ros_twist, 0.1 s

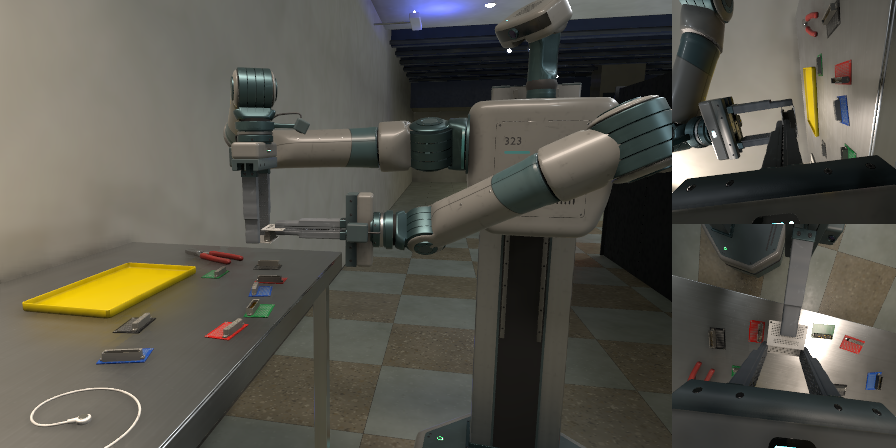R 444 -513 114, 0 0 -100, 98 18 0, 59. L 437 -467 125, 18 -98 0, 1 0 -100, 0. Camera 1214 -126 274, -94 -29 -17, -29 96 0

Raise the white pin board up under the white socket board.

right_twist: {linear: {x: 0.000, y: 0.000, z: 0.000}, angular: {x: 0.00, y: 0.00, z: 0.00}}
right_gripper: {position: 0.047}
left_twist: {linear: {x: 0.003, y: 0.006, z: 0.010}, angular: {x: 0.03, y: 0.03, z: -0.01}}
left_gripper: {position: 0.020}
